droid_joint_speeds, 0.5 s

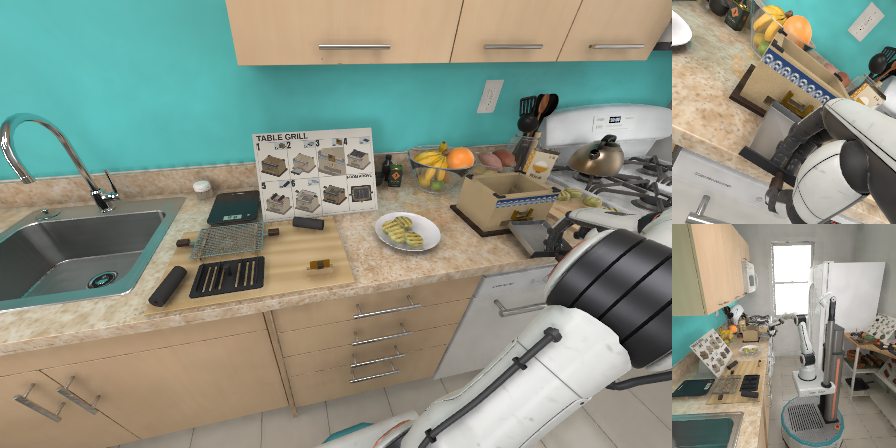R joints 80 24 78 27 75 -103, 334 -606 41, 17 -5 -98, 95 -25 18, 26, tips 21 42 176, 34 88 178, 8 89 178, -15 61 79, -31 60 72. Torso joints 332. Base. Camera 24 129 506, 78 -23 -58, -29 -96 0

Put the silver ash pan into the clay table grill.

[-0.04, 0.01, 0.01, 0.02, -0.06, 0.03, 0.92, 0.002, 0.000, 0.000, 0.000, -0.002, 0.000, 0.000, 0.000, 0.000, 0.000, 0.000, 0.000, 0.000, 0.000, 0.000, 0.000, 0.000, 0.000, 0.000]
